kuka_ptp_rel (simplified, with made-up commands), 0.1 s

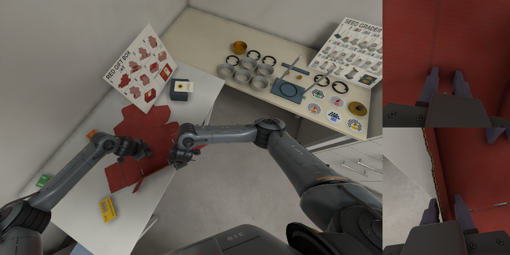R joints 49 19 -82 100 -72 -37 58, 340 34 51, 4 25 -97, 99 15 8, 30. L joints 48 41 -75 91 -62 -21 45, 444 161 18, 4 -26 -97, -99 -16 0, 28. Torso joints 481. Base. Camera 214 -16 809, 35 -11 -93, -30 -95 0

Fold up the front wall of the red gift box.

L: GRIP(28.0)
